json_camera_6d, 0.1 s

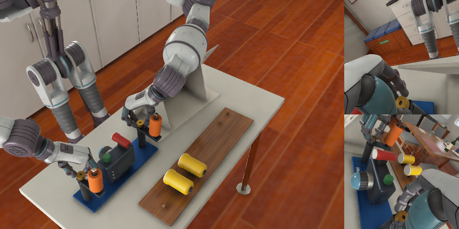R -303 195 1127, 0 71 70, 98 -12 12, 20, tips 26 37 153, 34 75 154, 9 80 154. L -121 27 1296, 1 72 70, 100 5 -7, 22, tips 22 -35 153, 34 -77 154, 8 -78 154. Base. Camera 1080, 0 -71 -70
{"right": {"position": [-0.303, 0.195, 1.127], "rotation": [-0.173, -0.689, 0.704, 0.985, -0.122, 0.123], "gripper": 0.020, "thumb": [0.026, 0.037, 0.153], "index": [0.034, 0.075, 0.154], "middle": [0.009, 0.080, 0.154]}, "left": {"position": [-0.121, 0.027, 1.296], "rotation": [0.083, -0.695, 0.714, 0.997, 0.052, -0.065], "gripper": 0.022, "thumb": [0.022, -0.035, 0.153], "index": [0.034, -0.077, 0.154], "middle": [0.008, -0.078, 0.154]}, "base": [0.000, 0.000, 0.000]}

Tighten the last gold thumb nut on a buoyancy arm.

{"right": {"position": [-0.302, 0.197, 1.125], "rotation": [-0.259, -0.675, 0.691, 0.966, -0.182, 0.184], "gripper": 0.021, "thumb": [0.025, 0.036, 0.153], "index": [0.034, 0.076, 0.154], "middle": [0.009, 0.081, 0.154]}, "left": {"position": [-0.122, 0.027, 1.296], "rotation": [-0.004, -0.697, 0.717, 1.000, -0.008, -0.003], "gripper": 0.023, "thumb": [0.022, -0.036, 0.152], "index": [0.034, -0.079, 0.154], "middle": [0.008, -0.079, 0.154]}, "base": [0.000, 0.000, 0.000]}
